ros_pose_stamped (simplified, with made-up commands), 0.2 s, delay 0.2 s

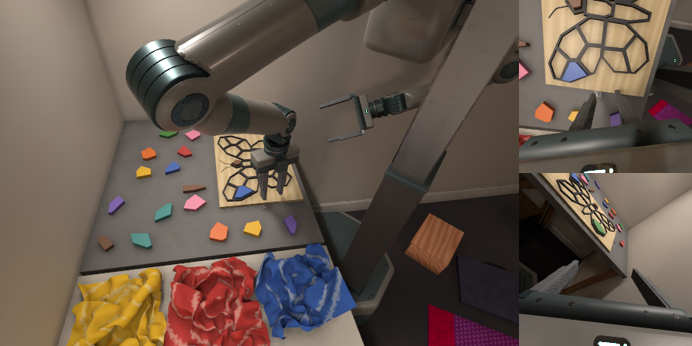R 233 -85 57, 74 54 -41, 65 -39 66, 128. L 185 348 44, -2 0 -100, -43 -90 1, 45. Base. Camera -126 853 691, 42 -59 -69, -78 -62 5
right_pose: {position: {x: 0.2329, y: -0.0852, z: 0.0568}, orientation: {x: 0.632, y: 0.550, z: 0.543, w: 0.045}}
right_gripper: {position: 0.1280}
left_pose: {position: {x: 0.1851, y: 0.3477, z: 0.0435}, orientation: {x: 0.975, y: -0.221, z: -0.009, w: 0.001}}
left_gripper: {position: 0.0447}
base: {forward: 0.0000, left: 0.0000, turn_left: 0.000}

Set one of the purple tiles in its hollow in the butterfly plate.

right_pose: {position: {x: 0.2325, y: -0.0851, z: 0.0568}, orientation: {x: 0.632, y: 0.550, z: 0.543, w: 0.046}}
left_pose: {position: {x: 0.0923, y: 0.3749, z: 0.0310}, orientation: {x: 0.968, y: -0.250, z: 0.001, w: 0.003}}
base: {forward: -0.0001, left: -0.0001, turn_left: 0.000}
